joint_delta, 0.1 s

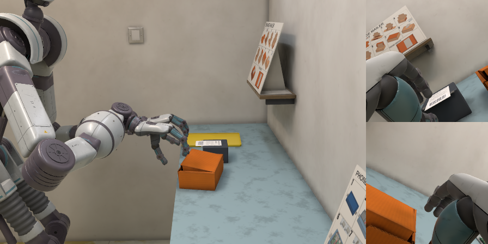R joints 52 44 -65 129 -18 -97 85, 611 -160 890, 43 -16 -89, 83 -32 46, 74, tips 21 10 153, 30 105 155, 5 105 154. L joints 10 19 -13 122 -18 -28 33, 645 167 862, 71 -7 -70, -70 6 -71, 31, tips 21 -32 153, 29 -83 155, 6 -84 155. Torso joints 495. Base. Camera 605 -1655 1388, 3 97 -24, 100 -4 -3

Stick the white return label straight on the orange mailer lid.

R506457476474484512494499t501500500m501499500 L501501500501501499500500t500500500i500500500m500500500 B500500500
